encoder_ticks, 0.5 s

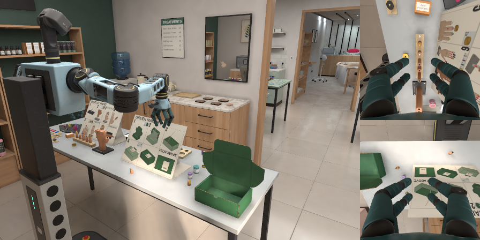R joints 127 104 -125 122 -97 95 110, 340 -429 1115, 0 0 -100, 0 100 0, 31, tips 19 -24 131, 19 24 131, -19 24 131, -19 -24 131. L joints 97 88 -120 107 -96 67 20, 377 437 1001, 0 -1 -100, 100 0 0, 41, tips 19 29 131, 19 -29 131, -19 -29 131, -19 29 131. Torso joints 863. Base. Camera -571 -1219 1515, 76 57 -30, 59 -80 -1
3488,3232,627,3435,949,3130,3301,31,19,-24,131,19,24,131,-19,24,131,-19,-24,131,3150,3054,680,3268,952,2815,2273,41,19,29,131,19,-29,131,-19,-29,131,-19,29,131,863,0,0,2048

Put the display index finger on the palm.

3488,3232,628,3435,949,3131,3302,32,19,-24,131,19,24,131,-19,24,131,-19,-24,131,3144,3061,686,3231,960,2811,2229,42,19,29,131,19,-29,131,-19,-29,131,-19,29,131,863,0,0,2048
